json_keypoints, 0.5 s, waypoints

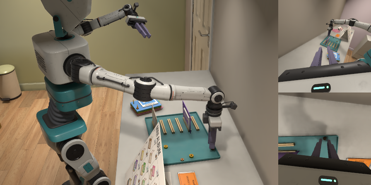R 473 -632 859, -1 0 -100, -56 -83 0, 24. L 589 74 1166, -5 -91 -41, -95 -8 29, 22. Base. Camera -340 -1430 1761, 43 76 -49, 85 -52 -6
{"right": {"points": [473.5, -631.6, 978.6, 485.1, -613.5, 858.5, 460.5, -649.8, 858.7]}, "left": {"points": [594.8, 183.0, 1215.7, 569.0, 72.1, 1172.4, 609.4, 75.6, 1160.1]}, "base": [0.0, 0.0, 0.000]}

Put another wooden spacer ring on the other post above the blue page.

{"right": {"points": [473.6, -631.2, 957.6, 485.4, -612.0, 837.8, 462.1, -649.3, 837.5]}, "left": {"points": [594.8, 183.0, 1215.6, 569.0, 72.0, 1172.3, 609.4, 75.5, 1160.0]}}
